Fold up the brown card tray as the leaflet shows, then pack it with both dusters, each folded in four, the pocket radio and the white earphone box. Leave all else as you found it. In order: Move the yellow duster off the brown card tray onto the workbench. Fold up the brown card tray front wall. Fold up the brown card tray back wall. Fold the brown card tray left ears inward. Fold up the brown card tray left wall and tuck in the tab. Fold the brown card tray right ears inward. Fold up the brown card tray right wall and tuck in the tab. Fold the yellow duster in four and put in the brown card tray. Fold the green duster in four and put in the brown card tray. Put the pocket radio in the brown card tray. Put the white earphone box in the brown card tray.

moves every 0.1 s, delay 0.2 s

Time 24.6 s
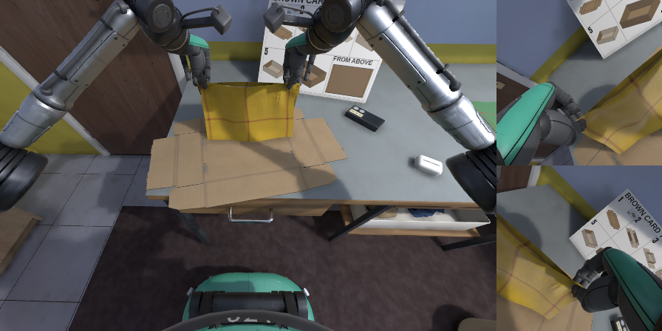C555 R529565358499600503487497599000t516544621i519559625m505557625r488552622l472553609e592554283 L472566359500600503485503401000t515454621i517440625m504444624r488448622l473445609e409553284 E500544

R502481513507500501500 L498481511507500499500
R502482512506500501500 L498483510507500499500
R501485510506501501500 L499485509506499499500
R501489507 L499489507504499500500
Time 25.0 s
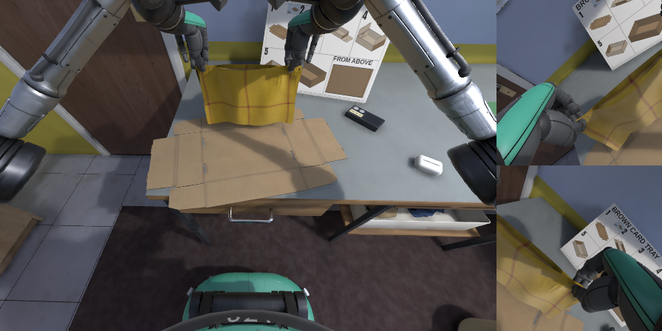C555 R529557363498599512487488598000t516545621i519559625m505557625r488552622l472553609e590552284 L472558364502599511485512402000t515454621i517440625m504444624r488448622l473445609e409551285 E500544

R501494505503500500500 L498493505503500500500
hold
R501500501
hold
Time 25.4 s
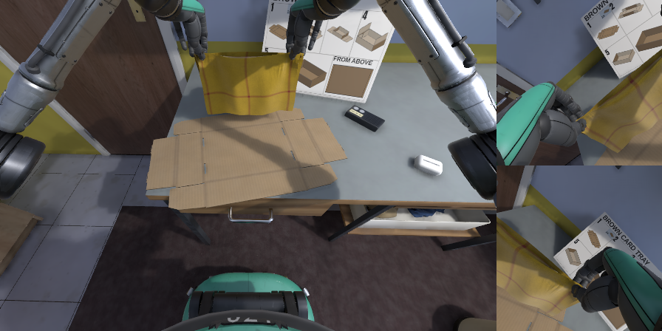C555 R529553366498599517487483598000t516545621i519559625m505557625r488552622l472553609e590551285 L472553366503599517485517403000t515454621i517440625m504444624r488448622l473445609e410550286 E500544

hold
hold
hold
hold
